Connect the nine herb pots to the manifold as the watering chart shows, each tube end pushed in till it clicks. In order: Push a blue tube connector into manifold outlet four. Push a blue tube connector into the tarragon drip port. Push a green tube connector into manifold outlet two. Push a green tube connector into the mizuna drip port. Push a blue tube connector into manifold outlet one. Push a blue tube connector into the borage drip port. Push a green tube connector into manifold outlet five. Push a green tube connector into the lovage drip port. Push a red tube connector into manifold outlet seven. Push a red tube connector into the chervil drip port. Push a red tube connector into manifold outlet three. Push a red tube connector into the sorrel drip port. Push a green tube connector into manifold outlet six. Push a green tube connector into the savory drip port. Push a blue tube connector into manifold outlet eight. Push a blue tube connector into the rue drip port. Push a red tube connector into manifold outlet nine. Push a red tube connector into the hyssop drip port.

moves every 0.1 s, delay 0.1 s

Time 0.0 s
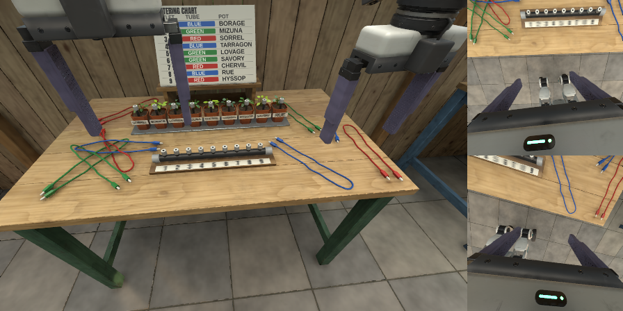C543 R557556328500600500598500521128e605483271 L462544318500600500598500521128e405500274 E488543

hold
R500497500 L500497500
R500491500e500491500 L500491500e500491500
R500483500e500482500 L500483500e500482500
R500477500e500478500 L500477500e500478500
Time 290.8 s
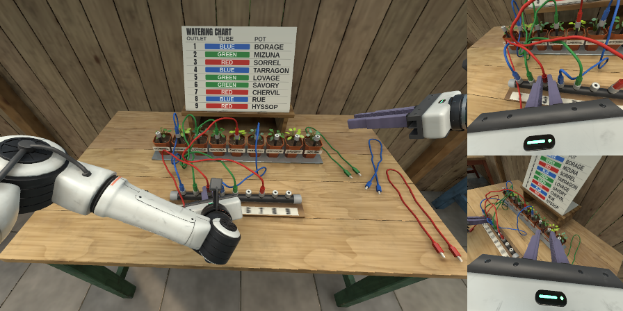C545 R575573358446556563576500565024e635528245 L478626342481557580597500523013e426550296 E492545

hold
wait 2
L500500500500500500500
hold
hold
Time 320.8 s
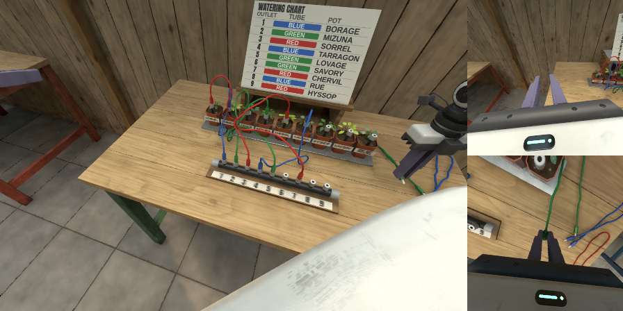C549 R622620339501600495600498499013e624511280 L385552359501536593600500499024e371542224 E475549

R487500512500497500500 L502500502500501500500 B500500482
R486500512500497500500 L503500502 B500500481
R485500513501496500500 L503500502 B500500480
R484500514501496500500 L503500502 B500500480
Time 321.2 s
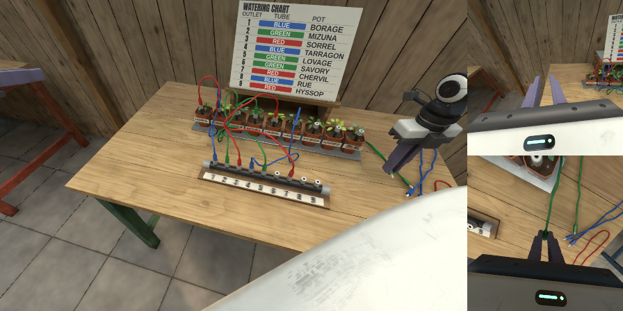C549 R616620344502600496600498504013e624515283 L386552360502536593600500498024e371542224 E475549

R482500515500496500500 L502500502 B500500479
R481500516500496500500 L502500502500501500500 B500500478
R481501516500496500500 L502500502 B500500477
R481500515500496500500 L502499501 B500500476
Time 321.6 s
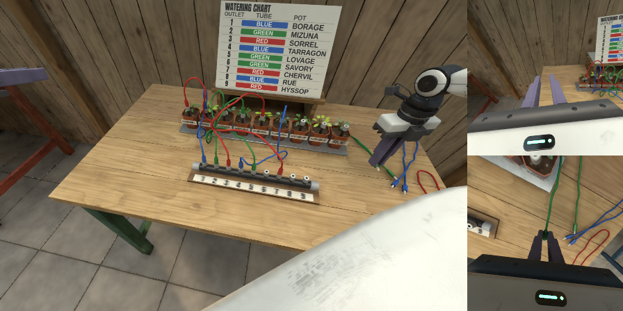C549 R608620351502600496599498510013e624524287 L387552361503536593600500497024e371542225 E475549

R479500515500495500500 L501499501 B500500476
R478500516501495500500 L501500501 B500500476
R477500516501496500500 B500500476
R476500516500496500500 B500500476
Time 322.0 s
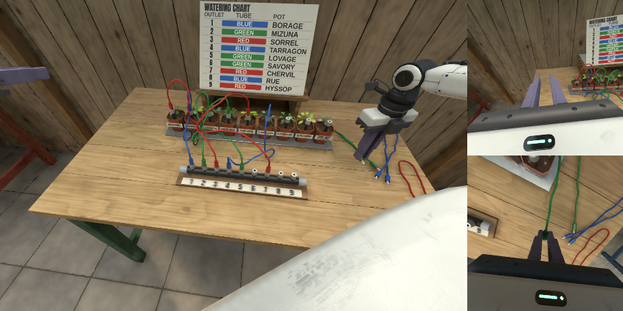C549 R598620358502600496599498517013e623535292 L387552361503536593600500497024e371542226 E475549

R476500515500495500500 B500500476
R476500515500495500500 B500500476
R476500514500495500500 B500500476
R476500514500495500500 B500500477
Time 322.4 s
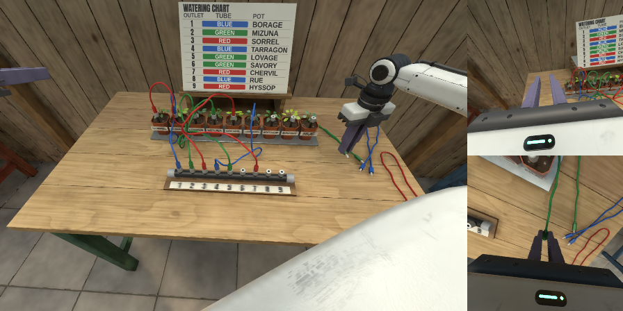C549 R588620365502600496597499524013e617548299 L387552361503536593600500497024e371542226 E475549

R475500513501495500500 L499500499 B500500477
R475501513501495500500 B500500478
R476500512500495500500 L499499499 B500500478
R477500511500496500500 L499500499 B500500479
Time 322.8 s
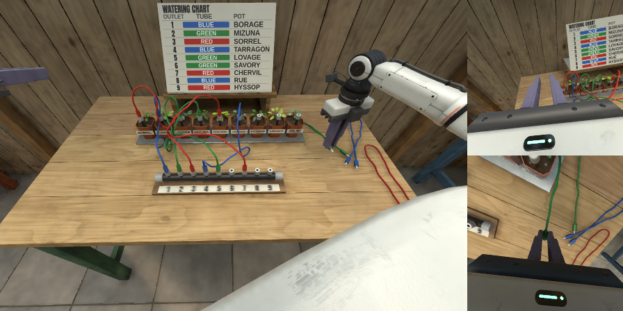C549 R576620371503600496595499532013e608556307 L387552361503536593600500497024e371542224 E475549

R477500510500496499500 L499500499 B500500480
R477500509500496500500 L498500498 B500500481
R478500509500496500500 L498500498500499500500 B500500482
R480501508501496500500 L498500498 B500500483
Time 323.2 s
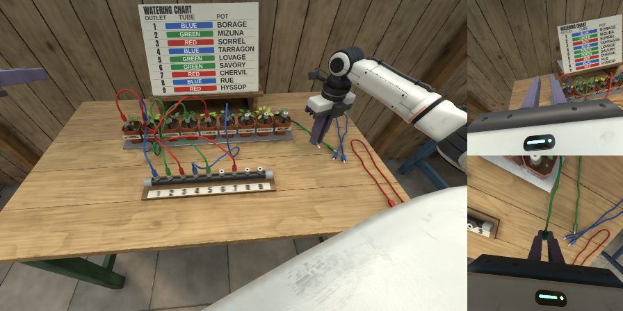C549 R567620375503600496593499537013e601560312 L386552360502536593600500498024e371542225 E475549

R480500508501496500500 L498500498 B500500484
R481500507500497500500 L497500498 B500500486
R483500506500497500500 L497500498 B500500487
R484500506500497500500 L497500497500499500500 B500500488
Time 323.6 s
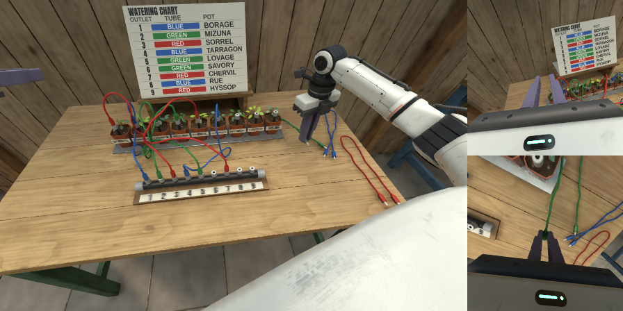C549 R558620378503600497590498543013e594562316 L385552359502536593600500498024e371542223 E475549

R485500504500497500500 L498500497 B500500490
R487500504 L497500497 B500500491
R488500503500498500500 L496500497500499500500 B500500493
R490499503500498500500 L497500497 B500500494
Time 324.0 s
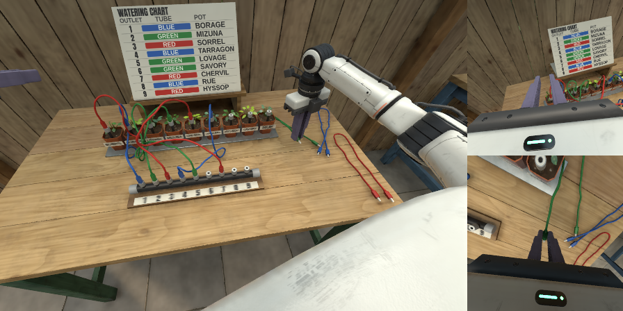C549 R553620379504600497589498545013e590563318 L384552358501536593600500499024e370542222 E475549

R491500503500498500500 L497500497 B500500496
R494500502 L496500497
R495500501501499500500 L496500497500499500500
R496500501 L497500497
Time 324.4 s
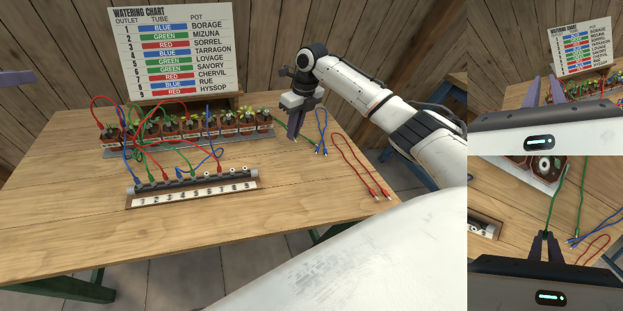C549 R549620380504600497588498548013e587563320 L382552356500536593600500501024e370542221 E475549

R497500501 L498500498
hold
hold
R499500500501500500500
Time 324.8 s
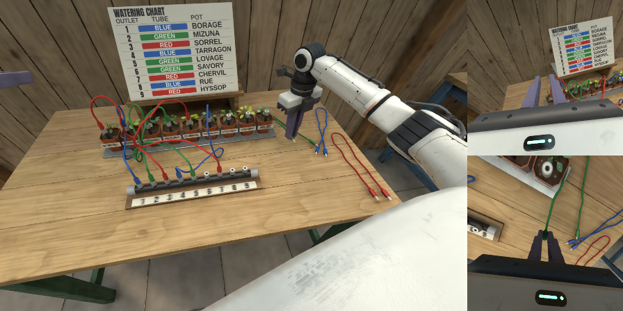C549 R549620381504600497588498548013e587563320 L382552356499536593600500501024e370542220 E475549

R496498497505500502500
R492495494509500504500
R487493490517501508500
R484491488523503511500
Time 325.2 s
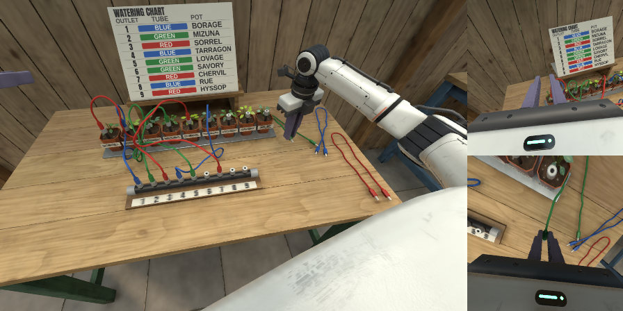C549 R545618378498599513589496546013e596564314 L382552356500536593600500501024e370542220 E475549

R482490487527504515500
R482489488529504519500
R483489488527503519500
R485491489523503517500
